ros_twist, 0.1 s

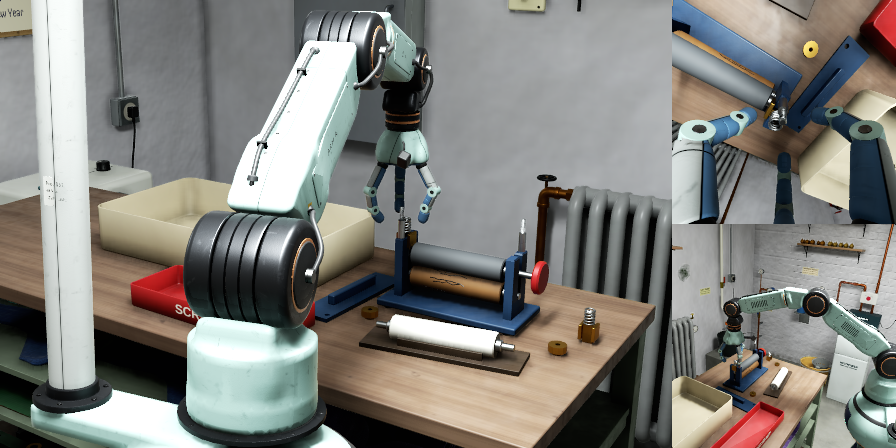R 649 72 163, -1 0 -100, 13 99 0, 69, tips 0 -43 147, 37 21 146, -37 22 147. Base. Camera -835 -469 638, 87 39 -30, 41 -91 0

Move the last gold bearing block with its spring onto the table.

twist: {linear: {x: 0.003, y: 0.004, z: -0.098}, angular: {x: 0.00, y: 0.02, z: 0.00}}
gripper: {position: 0.069}
thumb: {thumb_x: 0.000, thumb_y: 0.000, thumb_z: 0.000}
index: {index_x: 0.000, index_y: 0.000, index_z: 0.000}
middle: {middle_x: 0.000, middle_y: 0.000, middle_z: 0.000}
cmd_vel: {linear: {x: 0.000, y: 0.000}, angular: {z: 0.00}}
